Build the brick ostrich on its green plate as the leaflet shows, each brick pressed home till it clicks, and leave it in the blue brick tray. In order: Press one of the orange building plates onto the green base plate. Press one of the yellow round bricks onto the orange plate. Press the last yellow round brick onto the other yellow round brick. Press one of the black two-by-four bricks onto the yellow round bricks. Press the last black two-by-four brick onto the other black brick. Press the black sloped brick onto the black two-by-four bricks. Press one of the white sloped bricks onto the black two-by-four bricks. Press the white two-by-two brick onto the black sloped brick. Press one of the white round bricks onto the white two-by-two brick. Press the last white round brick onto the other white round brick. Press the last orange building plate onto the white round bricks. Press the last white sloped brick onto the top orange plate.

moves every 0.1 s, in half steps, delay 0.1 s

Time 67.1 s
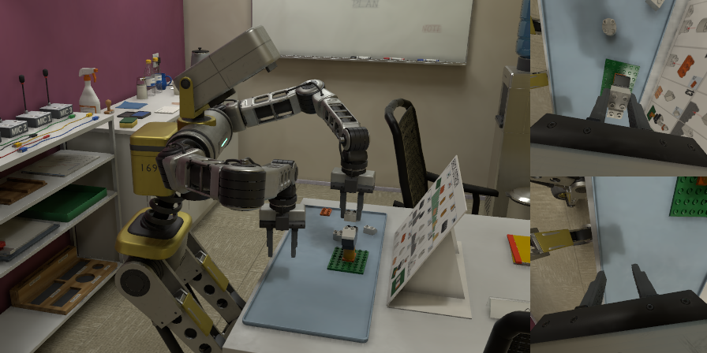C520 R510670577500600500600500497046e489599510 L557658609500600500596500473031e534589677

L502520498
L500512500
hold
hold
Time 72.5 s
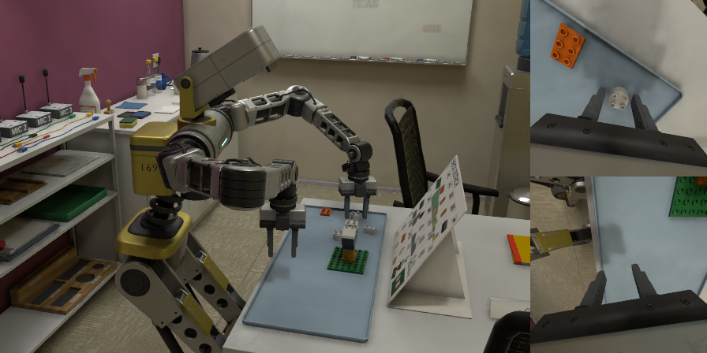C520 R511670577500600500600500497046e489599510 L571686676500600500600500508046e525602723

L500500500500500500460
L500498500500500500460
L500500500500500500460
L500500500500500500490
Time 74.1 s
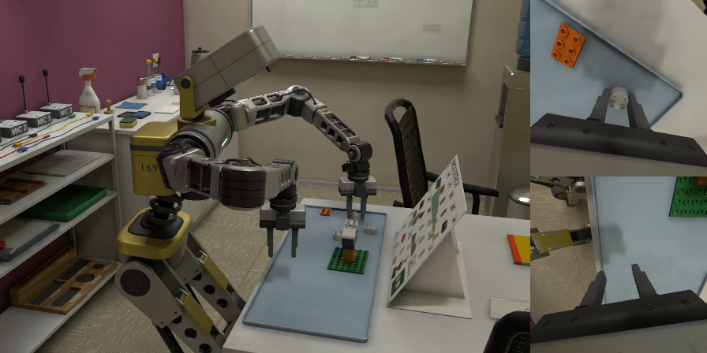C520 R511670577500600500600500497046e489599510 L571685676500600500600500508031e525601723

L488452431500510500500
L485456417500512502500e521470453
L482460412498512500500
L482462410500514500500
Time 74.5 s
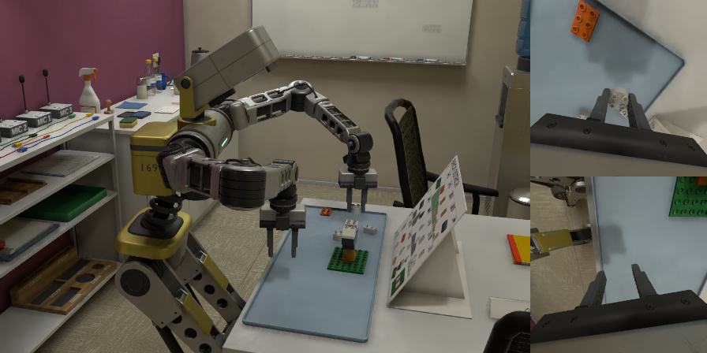C520 R511670577500600500600500497046e489599510 L569674662500600500600500501031e527596716

L482462408500516500500
L483462407500516500500
L482462410498516500500
L484464411498516500500
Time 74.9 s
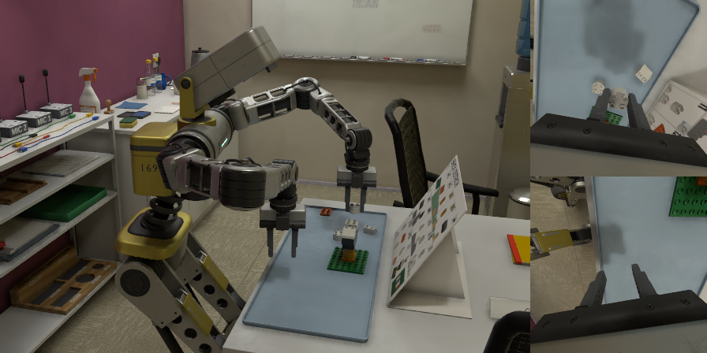C520 R511670577500600500600500497046e489599510 L564666642500600500599500490031e532592703

L484464409500514500500
L484464411500514500500
L483466416500512500500e502484428
L485474425500508500500e499488433
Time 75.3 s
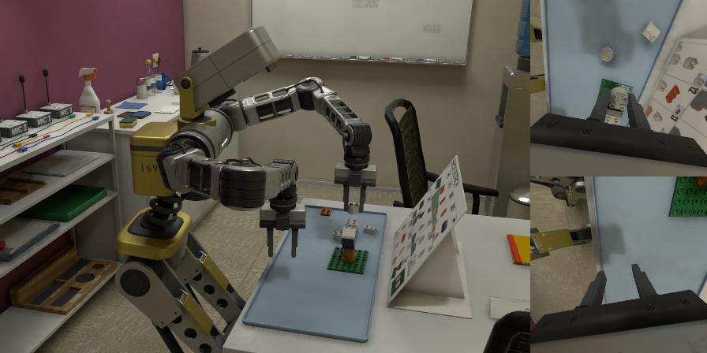C520 R511670577500600500600500497046e489599510 L561658622500600500598500478031e534589688

L487486437498506500500e498496447
L493502463498504500500
L497512484
L499514496
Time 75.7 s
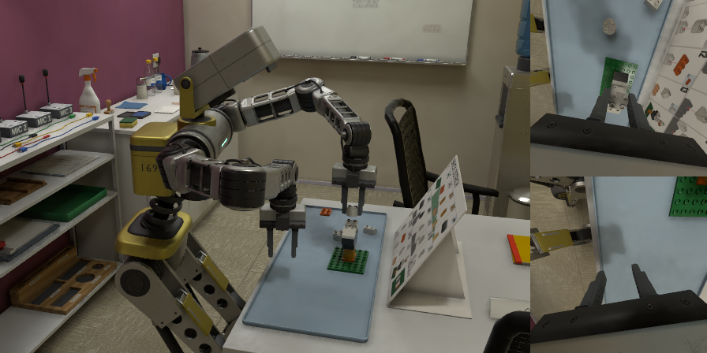C520 R511670577500600500600500497046e489599510 L558654609500600500596500473031e534588676

L500510498
hold
L500502500
hold
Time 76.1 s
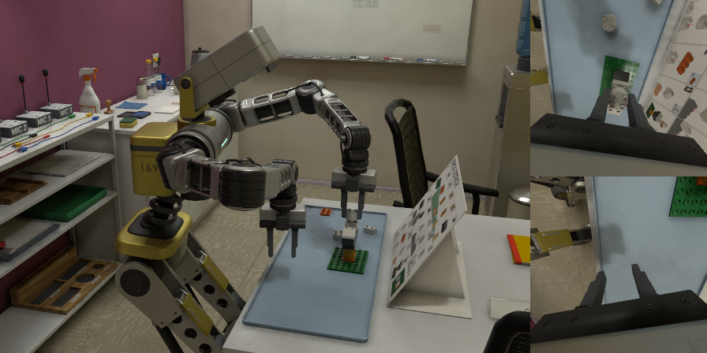C520 R511670577500600500600500497046e489599510 L557657608500600499596500473031e534589675

hold
L502502502
L502506502
L502506500
L500504500
L500504500
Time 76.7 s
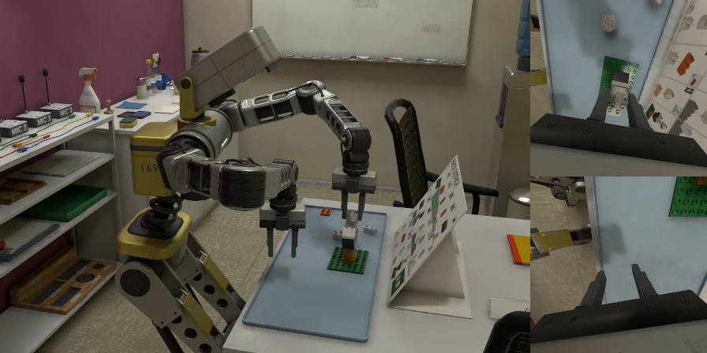C520 R511670577500600500600500497046e489599510 L558658608500600499596500474031e534590675

L500506500
hold
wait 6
L498508498
L498512498
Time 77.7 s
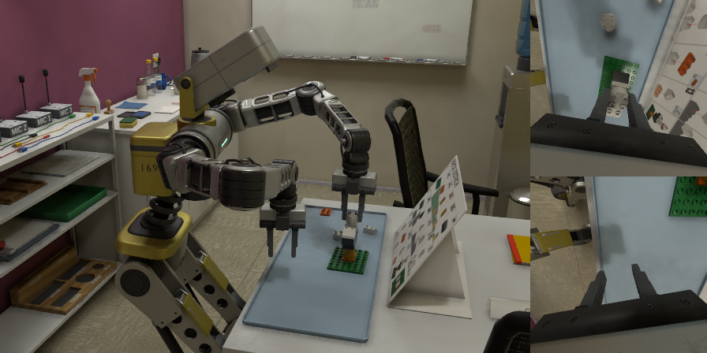C520 R511670577500600500600500497046e489599510 L558659608500600499596500474031e534590675

L498516498
L498518498
L498516498
hold
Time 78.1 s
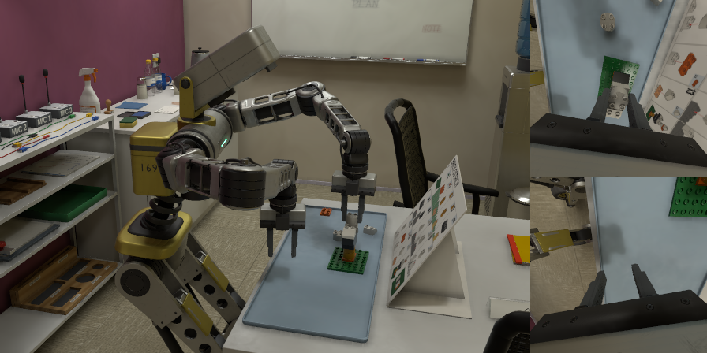C520 R510670577501600500600499497046e489599510 L558659608500600500596500474031e534590675

hold
L498508498
L500502500500500500516
hold
L500500500
hold
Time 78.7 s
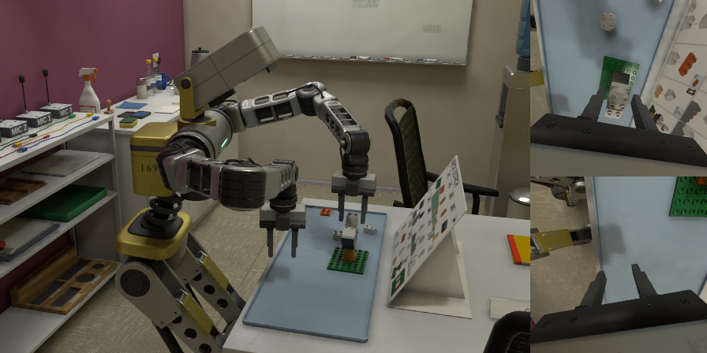C520 R511670577500600500600500497046e489599510 L558660608501600500596499474047e534590675

L500494500500500500493
L500476500
L498456509
L491454538
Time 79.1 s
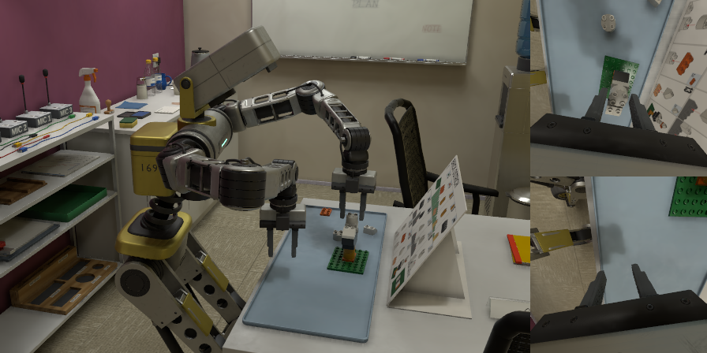C520 R511670577500600500600500497046e489599510 L558656608500600500596500474040e534589675

L484468571
L482492591
R503500504 L479514598
R512500518 L477526600e480500594
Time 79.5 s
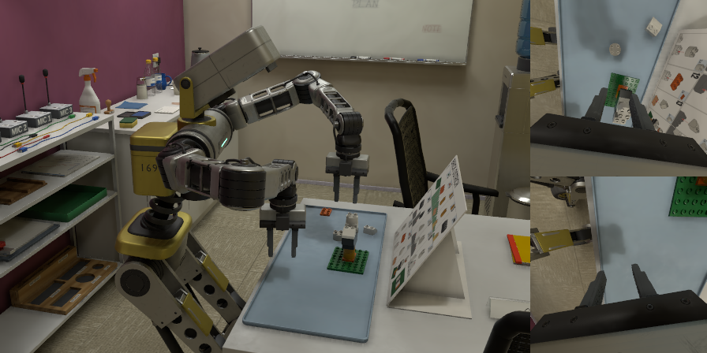C520 R511670577500600500600500497046e489599510 L554651625501600499596499474040e532585690

R524500536 L477528600
R538502556e562488553 L477526600
R549502572 L477526600
R555500581 L477526600
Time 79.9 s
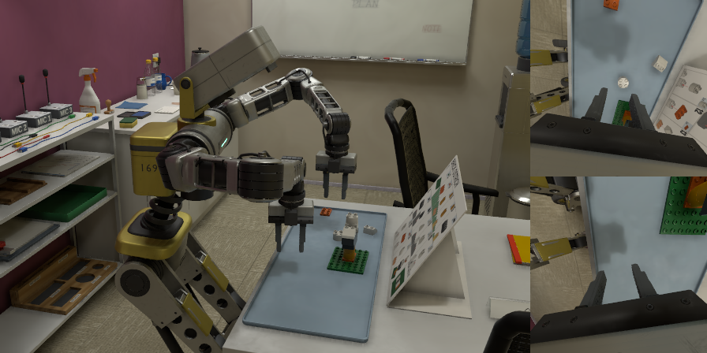C520 R517670586500600500600500497046e498598517 L549657647501600499596499474040e527586711

R553500583 L477526600
R555500583 L477526600e443524581
R555500583 L477528600e436524576
R555500583 L479526598e432528569
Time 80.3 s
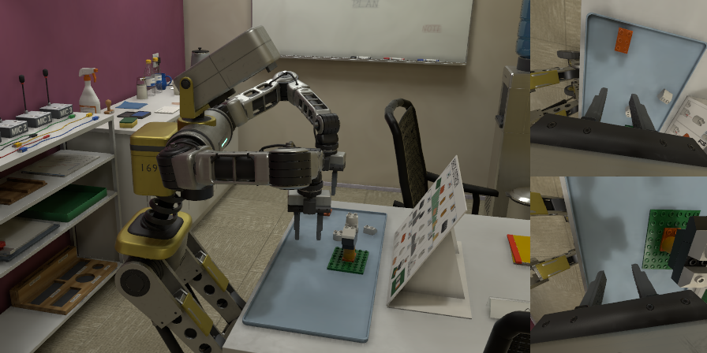C520 R530670605500600499600500497046e513598534 L545663670501600499596499474040e516591731

R555500583 L478526596
R555500583 L482522583
R555500583 L485518568
R555504579 L489514549
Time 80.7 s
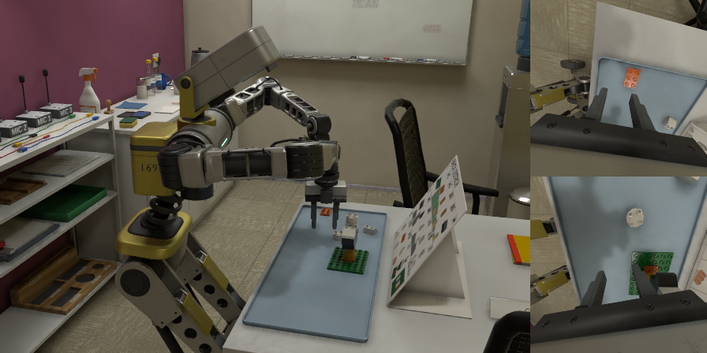C520 R542670623500600500600500497046e521600553 L540668689501600499596499473040e500598746

R551510573 L492508532
R542522559 L495504517
R531530541
R516532519
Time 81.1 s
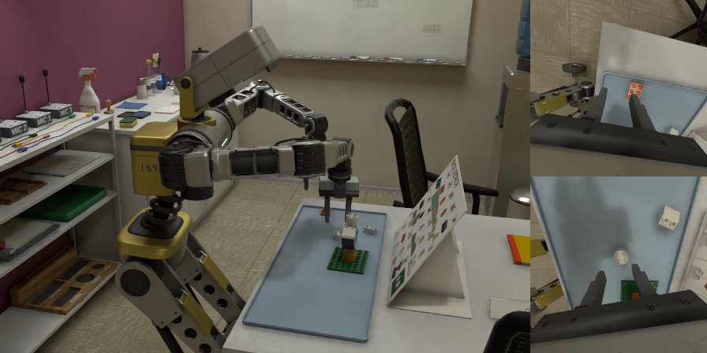C520 R552673638500600500600500497046e524604572 L539670695501600499596499474040e493602750

R505526505
R500516500
hold
hold
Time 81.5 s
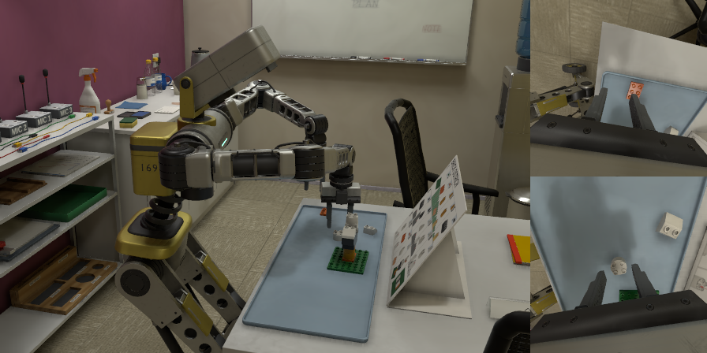C520 R553678640500600500600500497046e524608576 L539670695501600500596499474040e493602750

hold
R502520498
R502538498
R502540498
R500530500
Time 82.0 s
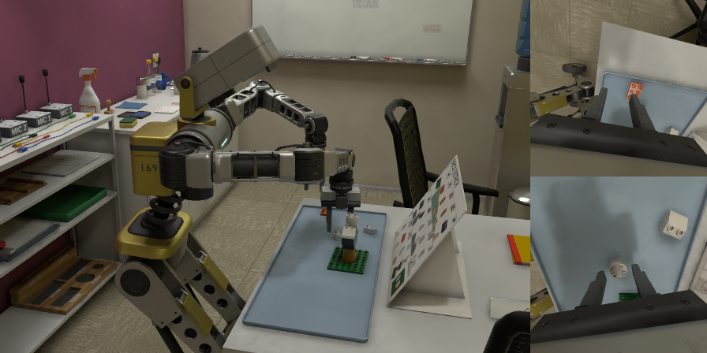C520 R554682639500600500600500497046e524610576 L539670695501600500596499474040e493602750

R498518500
hold
hold
R502500500500500500460
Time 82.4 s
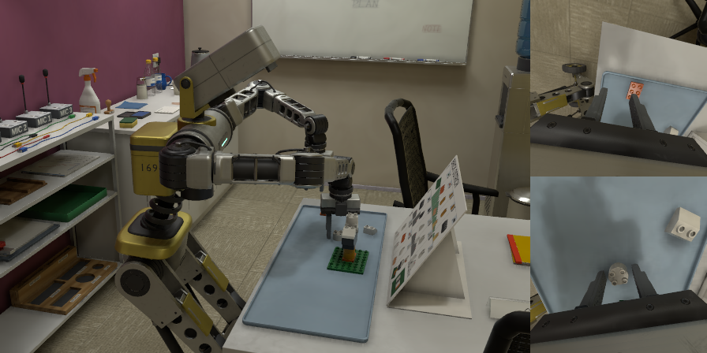C520 R554687639500600500600500497046e524613576 L539670695501600500596499474040e493602750

R502500500500500500460
R500500500500500500468
hold
hold
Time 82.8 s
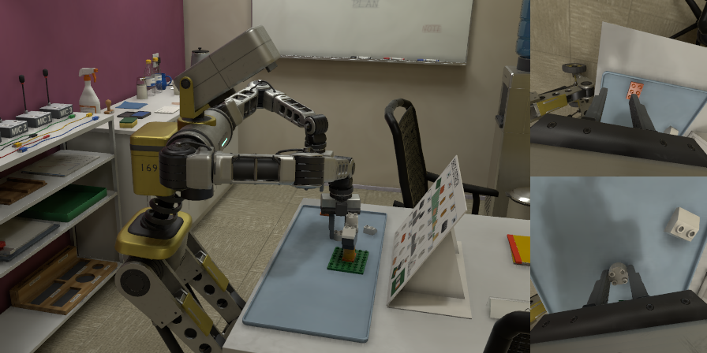C520 R554687639500600500600500497031e524613576 L539670695501600500596499474040e493602750

hold
R500478500
R500452500500502500500
R499428496500506502500
R500414490500510502500
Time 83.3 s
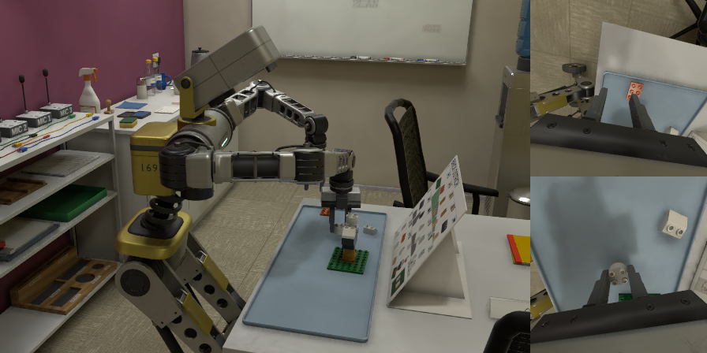C520 R554679639500600500600500496031e524610576 L539670695501600500596499474040e493602750

R505408475500512500500e497444474
R505414456500514500500e494444460
R508426437500516500500
R511438424500516500500
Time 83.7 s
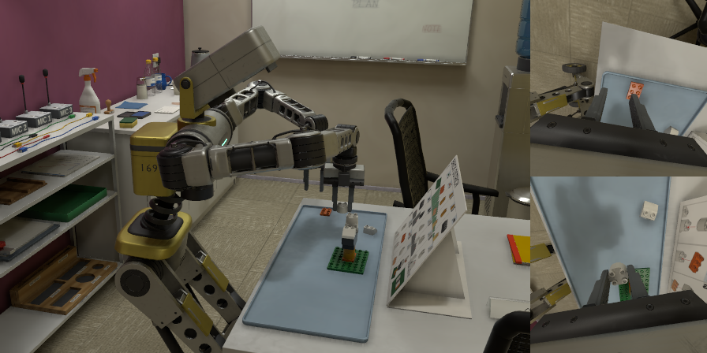C520 R555660632501600500599499486031e523598569 L539670695500600500596499474040e493602750

R512448418498514502500
R510456418498514502500
R510472429500510500500
R509490441500508500500
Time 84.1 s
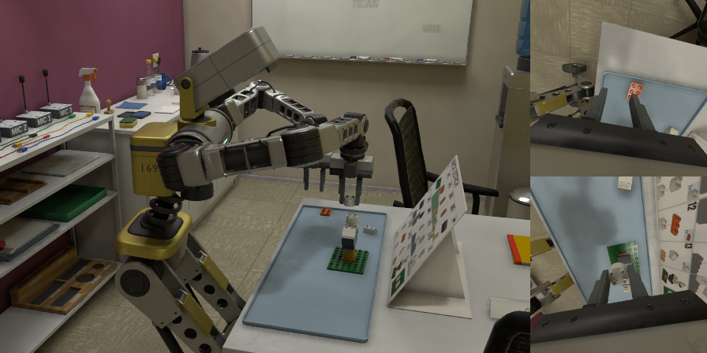C520 R557649614500600500597500475031e519592554 L539670695501600500596499474040e493602750

R505508466
R502520489
R500520498
R500512500
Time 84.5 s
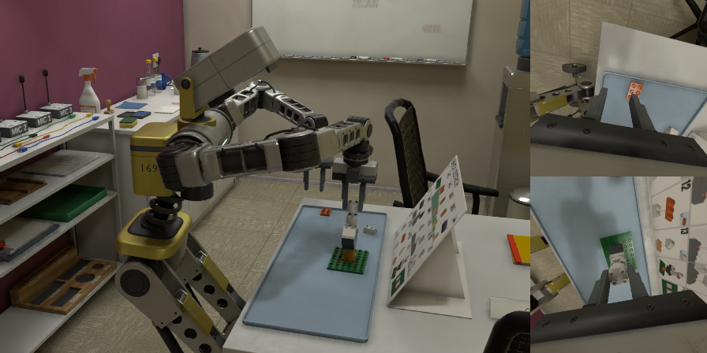C520 R558651608500600500596500473031e518593548 L539670695501600500596499474040e493602750

hold
hold
hold
R500502500
R500506500
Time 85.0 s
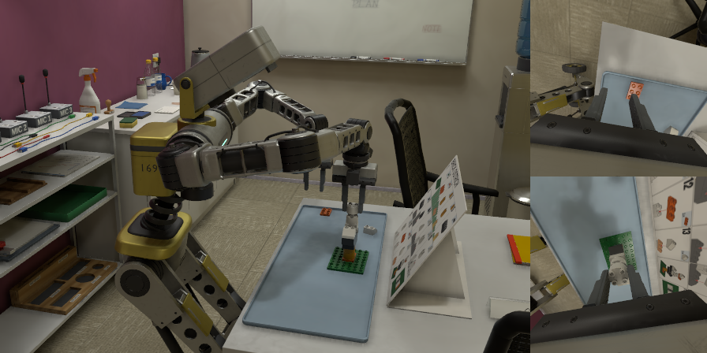C520 R558652608500600500596500473031e518593548 L539670695501600500596499474040e493602750

R500506500
R500504500
R500504500
R500506500
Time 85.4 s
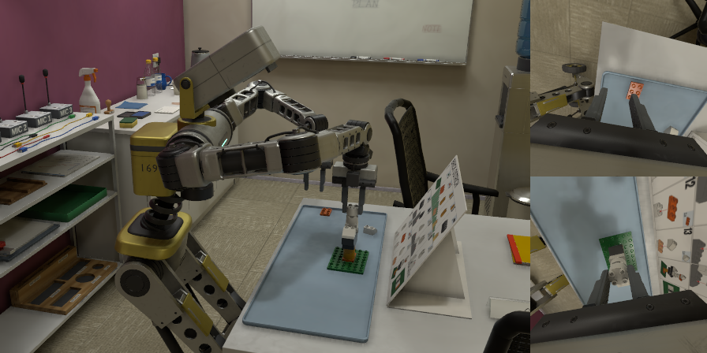C520 R558653608500600500596500473031e518594548 L539670695501600500596499474040e493602750

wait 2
R500506500
R500512500
R500516500
R500518498
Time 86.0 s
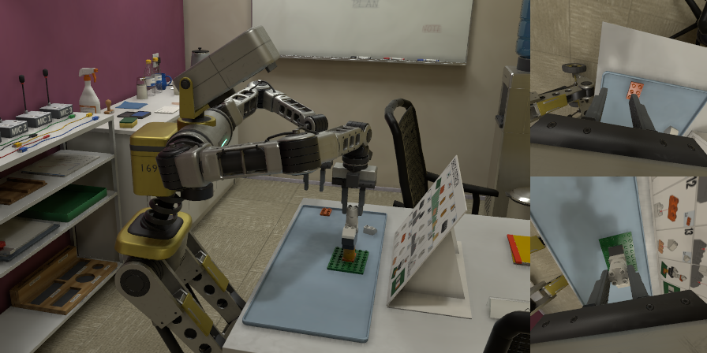C520 R558654608500600500596500473031e518594548 L539670695501600500596499474040e493602750

hold
hold
R500508500
R500502500500500500516
hold
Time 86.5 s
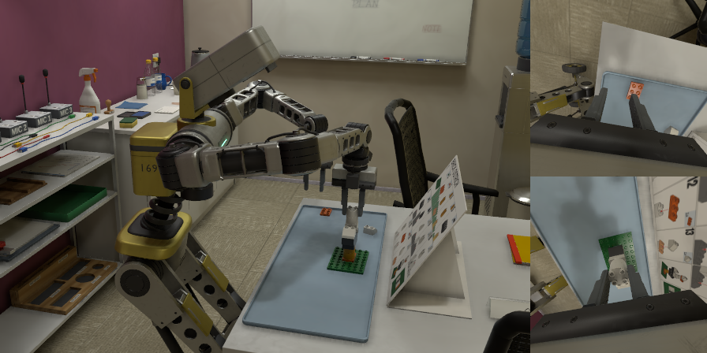C520 R558655608500600500596500473031e518595548 L539670695501600500596499474040e493602750

R500500500
hold
R500494500 L504502497
R500474500 L515508485
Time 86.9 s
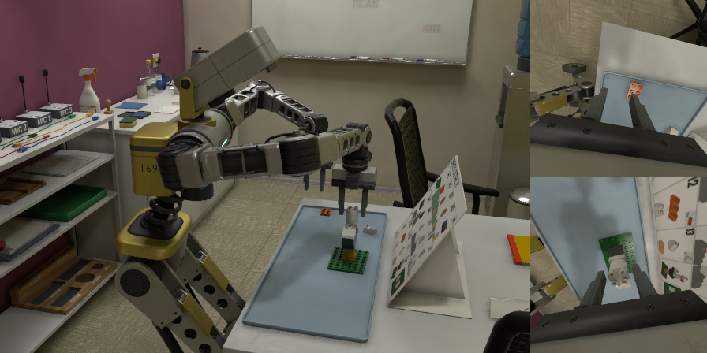C520 R558655608500600500596500473047e518595548 L539670695501600500596499474040e493602750

R495456495 L529516474
R472454471 L536524466
R449464447 L536528464
R435478429 L525526474
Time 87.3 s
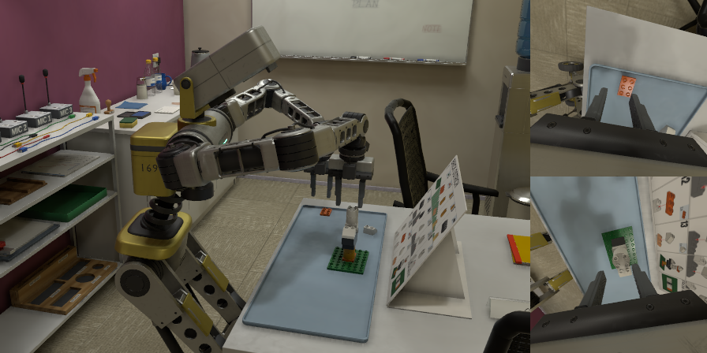C520 R553646604501600500596499473047e516591544 L545674689500600500596500474040e501600745

R427492423e449490418 L514522487500500500500
R423498424e441494418 L504514497
R423500424498500502500 L500504500
R423500422
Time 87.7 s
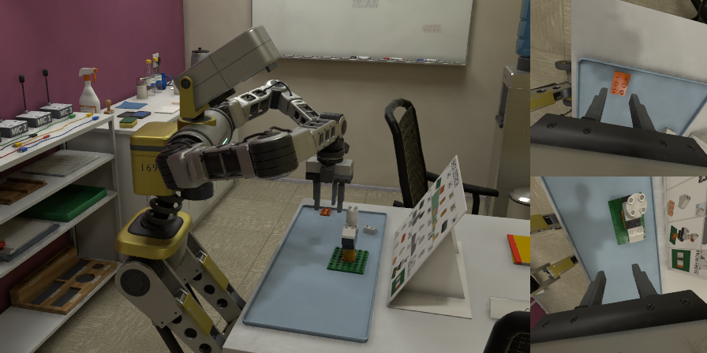C520 R537644587501600500596499473047e504589526 L548678687500600500596500474040e507600741

R428500425
R436500433
R446500446
R462500461
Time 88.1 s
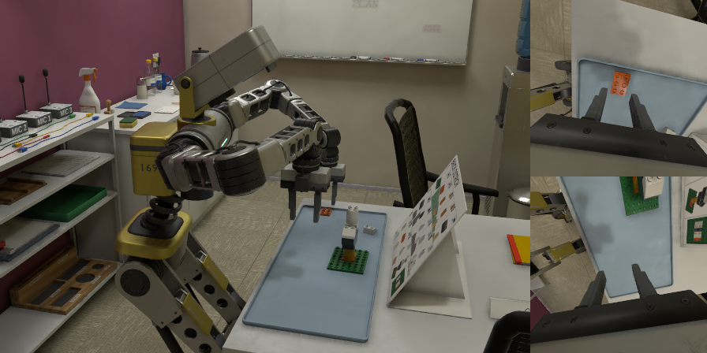C520 R522644572501600500596500473047e488592511 L548678687500600500596500474040e507600741

R476500474
R489500488
R497500496
hold
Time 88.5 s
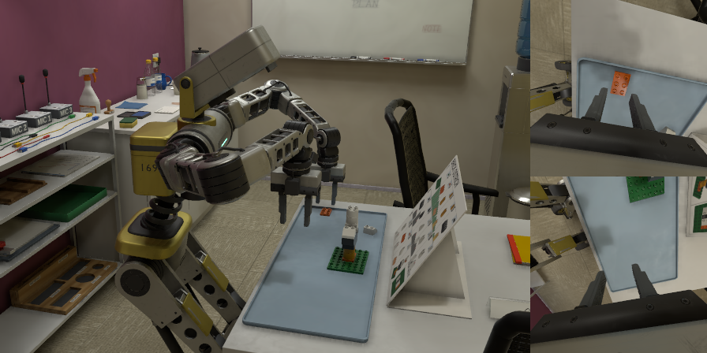C520 R517644567500600500596500473047e480594506 L548678687500600500596500474040e507600741

hold
L502518500
L502534502
L500536502
L500528500
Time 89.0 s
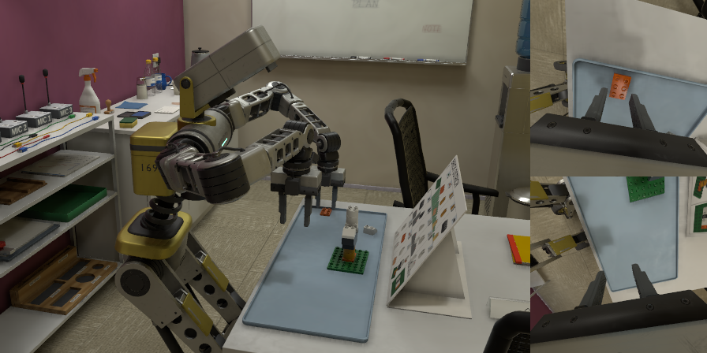C520 R518644567500600500596500473047e480594506 L548683687500600500596500473040e508602741

L500516500
hold
hold
L500500500500500500461
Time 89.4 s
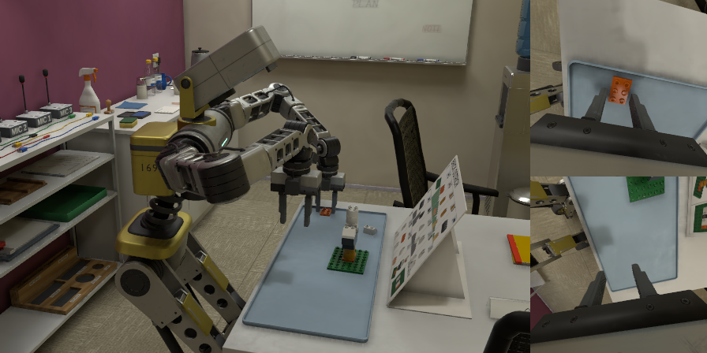C520 R518644567500600500596500473047e480594506 L548686687500600500596500474040e509603740

hold
hold
hold
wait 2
L499478496
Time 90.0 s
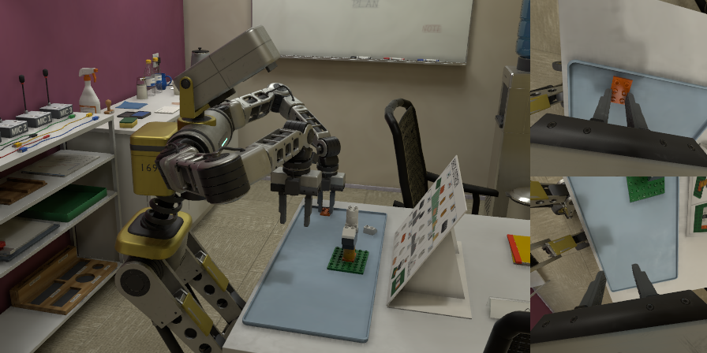C520 R518644567500600500596500473047e480594506 L548686687500600500596500474025e509603740

L502454489
L505442464
L508442437
L510448418e547464450
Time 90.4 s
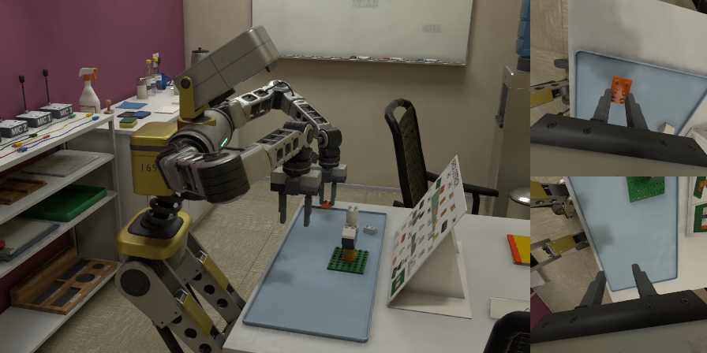C520 R517644567500600500596500473047e480594506 L549676681500600500596500474025e509600739

L511454410e551466441
L512456408e550470435
L512460408500502500500e547472429
L512460408e540472427
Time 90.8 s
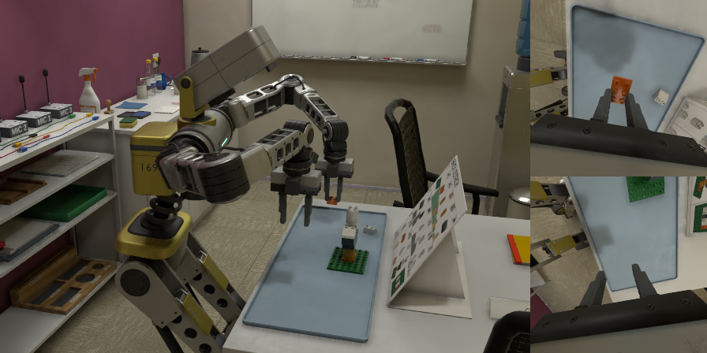C520 R518644567500600500596500473047e480594506 L551665661500600500596500473025e520593726

L512460408
L512458408
L512458408
L512460408
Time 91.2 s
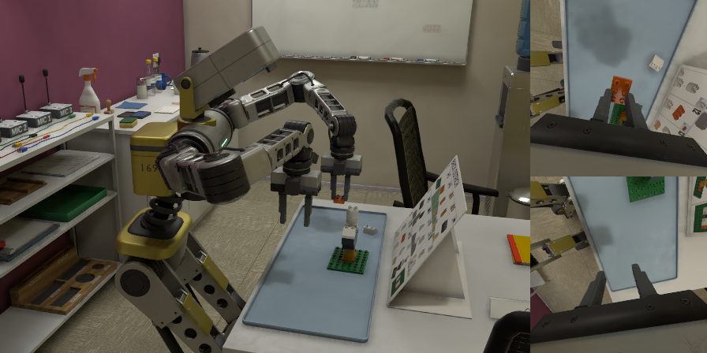C520 R518644567500600500596500473047e480594506 L554656641500600501596500473025e528588709

L512460408
L512460408
L511462412
L509472423e501490424
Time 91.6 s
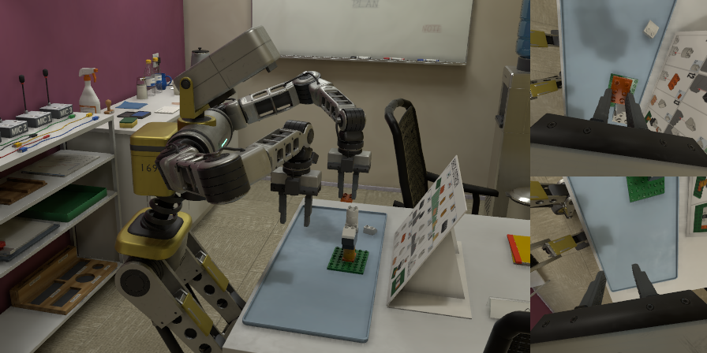C520 R518644567500600500596500473047e480594506 L556647620500600500596500473025e532585690

L508482437e498494437
L506500460e498502462
L502514481
L503514493
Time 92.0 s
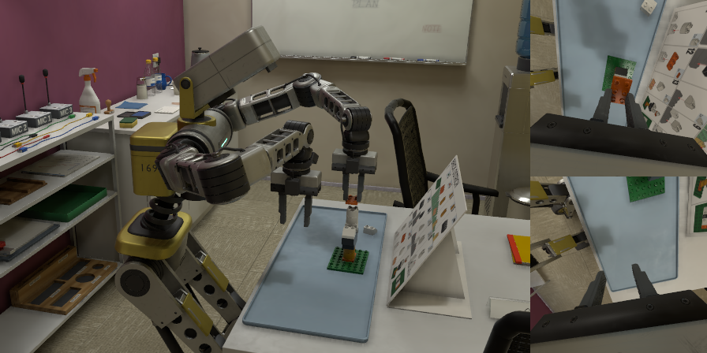C520 R517644567500600500596500473047e480594506 L557645608500600500596500473025e532584676

L502508500
hold
hold
L500500500
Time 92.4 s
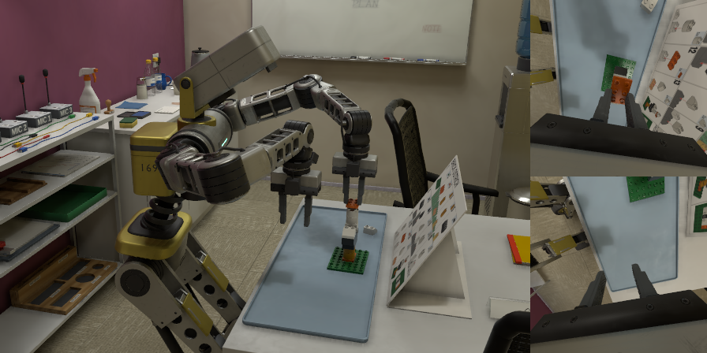C520 R518644567500600500596500473047e480594506 L558646608500600500596500473025e533585675

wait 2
L500502500
L500506502
L500506502
L500504502
L500504500
